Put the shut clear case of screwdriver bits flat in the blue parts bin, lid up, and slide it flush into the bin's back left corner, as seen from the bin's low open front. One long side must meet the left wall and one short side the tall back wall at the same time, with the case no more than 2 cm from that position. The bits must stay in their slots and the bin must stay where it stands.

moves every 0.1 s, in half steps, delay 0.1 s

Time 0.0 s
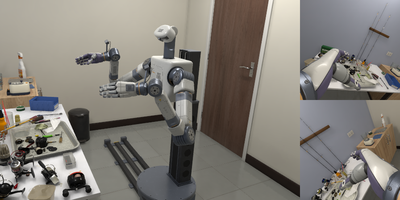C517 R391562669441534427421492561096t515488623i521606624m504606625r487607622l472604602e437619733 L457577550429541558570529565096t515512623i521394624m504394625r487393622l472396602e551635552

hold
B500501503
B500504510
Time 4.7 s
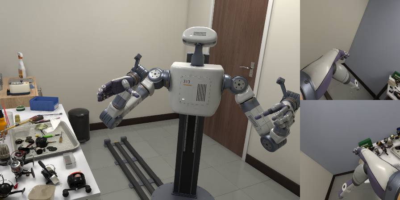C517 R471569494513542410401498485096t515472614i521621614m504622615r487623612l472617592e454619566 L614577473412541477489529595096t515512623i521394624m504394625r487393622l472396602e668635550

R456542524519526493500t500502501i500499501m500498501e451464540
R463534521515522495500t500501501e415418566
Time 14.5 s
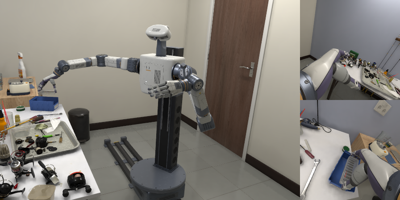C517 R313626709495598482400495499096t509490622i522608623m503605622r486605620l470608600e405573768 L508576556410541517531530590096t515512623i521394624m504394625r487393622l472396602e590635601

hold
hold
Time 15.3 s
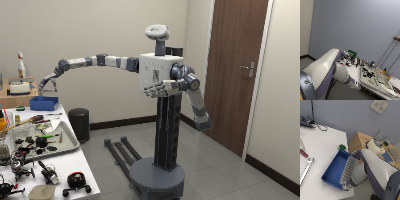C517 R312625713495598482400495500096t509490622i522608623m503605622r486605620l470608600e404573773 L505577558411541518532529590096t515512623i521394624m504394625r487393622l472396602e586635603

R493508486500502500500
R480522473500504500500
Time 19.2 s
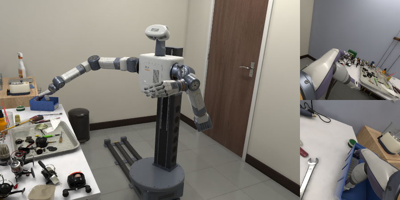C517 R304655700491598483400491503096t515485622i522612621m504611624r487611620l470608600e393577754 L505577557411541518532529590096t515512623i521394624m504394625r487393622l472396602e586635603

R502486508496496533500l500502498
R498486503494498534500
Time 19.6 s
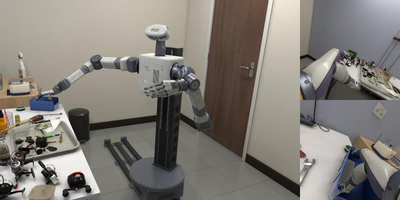C517 R303652702469593481405468500096t515482620i521611621m504612622r488612618l472609599e396577761 L505577558411541518532529590096t515512623i521394624m504394625r487393622l472396602e586635603

R487486499493496533500
R483488496493496529500
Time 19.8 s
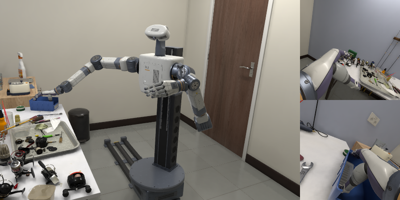C517 R302650702457588478410456500096t515482620i521611621m504612622r488612618l472609598e397577761 L505577557411541518532529590096t515512623i521394624m504394625r487393622l472396602e586635603

R482488495494496527500
R485492497496498521500
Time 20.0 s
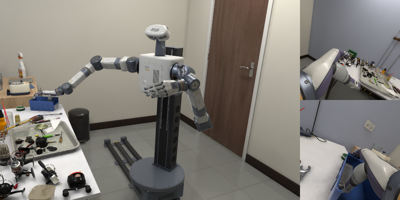C517 R300649702448582475415447499096t515482620i521611621m504612622r488612618l472609598e397578761 L505577558411541518532529590096t515512623i521394624m504394625r487393622l472396602e586635603

R491494499497498515500
R494496498498500511500
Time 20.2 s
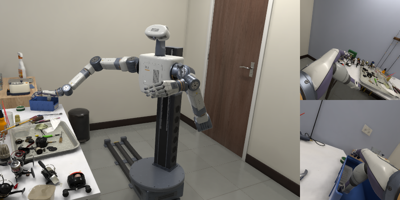C517 R298648701442577473420440499096t515481620i521611621m504612622r488612618l472609598e396580760 L505577557411541518532529590096t515512623i521394624m504394625r487393622l472396602e586635603

R497498501498500506500
hold
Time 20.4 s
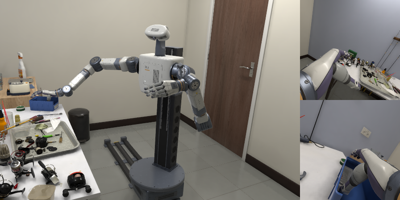C517 R297647701439574473423437500096t515481620i521611621m504612622r488612618l472609598e396580759 L505577557411541518532529590096t515512623i521394624m504394625r487393622l472396602e586635603

Rt501501500
hold
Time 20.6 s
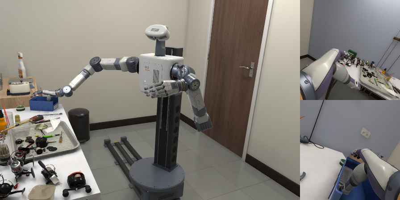C517 R297647701438574472423436500096t515481620i521611621m504612622r488612618l472609598e396580759 L505577557411541518532529590096t515512623i521394624m504394625r487393622l472396602e586635603

hold
R507494500
R514484500
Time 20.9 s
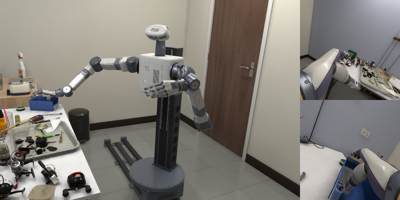C517 R297647701438574472423436500096t515482620i521611621m504612622r488612618l472609598e396580759 L505577557411541518532529590096t515512623i521394624m504394625r487393622l472396602e586635603

R516470505498498499500
R512456510497496498500
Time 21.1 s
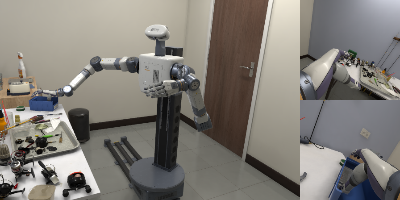C517 R298645701438574472423436500096t515482620i521611621m504612622r488612618l472609598e397579761 L505577557411541518532529590096t515512623i521394624m504394625r487393622l472396602e586635603

R514436516494496494500
R516420520493496493500
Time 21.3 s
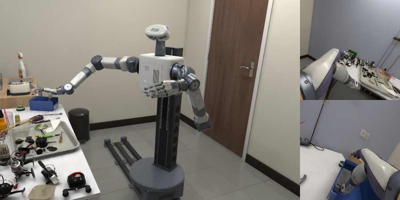C517 R300641702439574471423436499096t515482620i521611621m504612622r488612618l472609598e398577764 L505577557411541518532529590096t515512623i521394624m504394625r487393622l472396602e586635603

R516412522492494495500
R516420520493494496500e535480549
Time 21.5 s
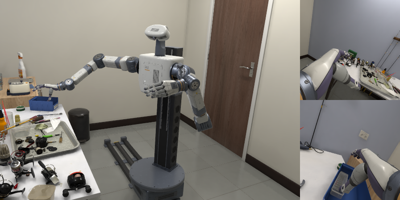C517 R302633704442575468421438500096t515482620i521611621m504612622r488612618l472609598e402574770 L505577557411541518532529590096t515512623i521394624m504394625r487393622l472396602e586635603

R510440514494494494500e528488537
R506460509e518494524
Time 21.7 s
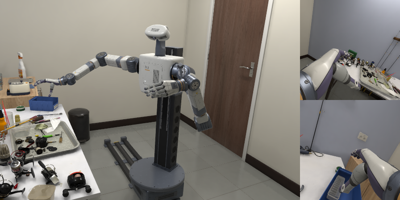C517 R304624706444575465420440500096t515482620i521611621m504612622r488612618l472609598e406571775 L505577558411541518532529590096t515512623i521394624m504394625r487393622l472396602e586635603

R501480506
R501494503
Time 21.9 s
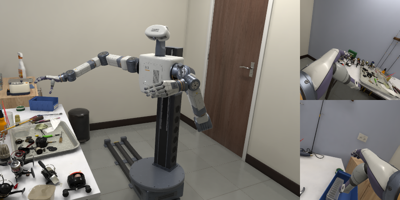C517 R304619707446575463419441499096t515482620i521611621m504612622r488612618l472609598e408571778 L505577557411541518532529590096t515512623i521394624m504394625r487393622l472396602e586635603

hold
R500500500
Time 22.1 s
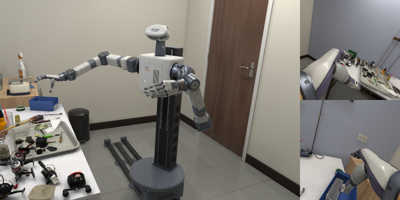C517 R304618707446575463419441499096t515482620i521611621m504612622r488612618l472609598e408570778 L505577557411541518532529590096t515512623i521394624m504394625r487393622l472396602e586635603

hold
hold
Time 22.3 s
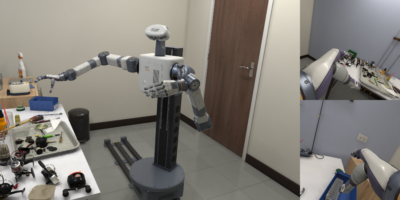C517 R304618707446575463419441499096t515482620i521611621m504612622r488612618l472609598e408570778 L505577557411541518532529590096t515512623i521394624m504394625r487393622l472396602e586635603

hold
hold
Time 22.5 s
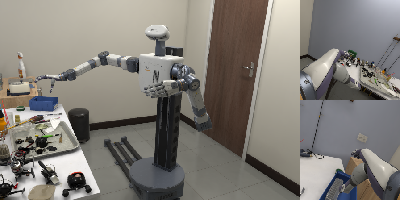C517 R304618707445575463419441499096t515482620i521611621m504612622r488612618l472609598e408570778 L505577557411541518532529590096t515512623i521394624m504394625r487393622l472396602e586635603

hold
hold
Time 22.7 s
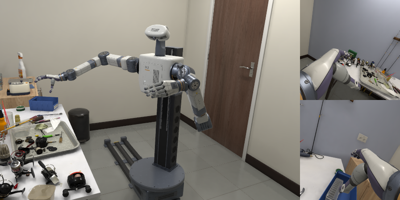C517 R304618707445575463419441499096t515482620i521611621m504612622r488612618l472609598e408570778 L505577557411541518532529590096t515512623i521394624m504394625r487393622l472396602e586635603

done
